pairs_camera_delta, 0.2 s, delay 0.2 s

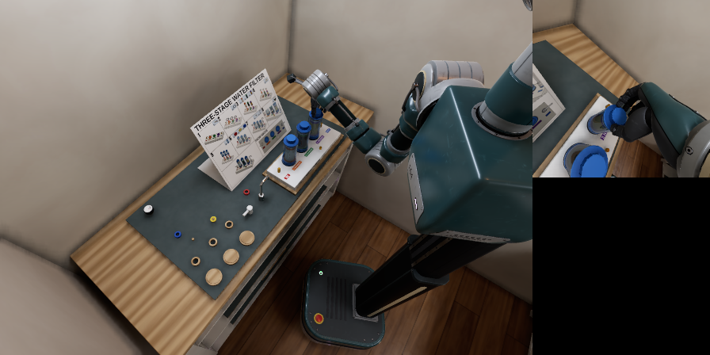R 204 -269 1114, -1 57 82, 53 -69 49, 35, tips 15 22 125, 23 72 126, 4 71 126, -13 64 122, -28 66 109. Base. Camera 954, 0 -57 -82

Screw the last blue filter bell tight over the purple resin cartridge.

position x=+2 y=-1 z=+0 rotation rx=+0.4 ry=-28.9 rz=-42.5 grip=+13 thumb thumb_x=+0 thumb_y=-6 thumb_z=-1 index index_x=-1 index_y=+5 index_z=-1 middle middle_x=+0 middle_y=+6 middle_z=-1 ring ring_x=+0 ring_y=+14 ring_z=+0 little little_x=+0 little_y=+13 little_z=+0 | base forward=+0 left=+0 turn_left=+0.0
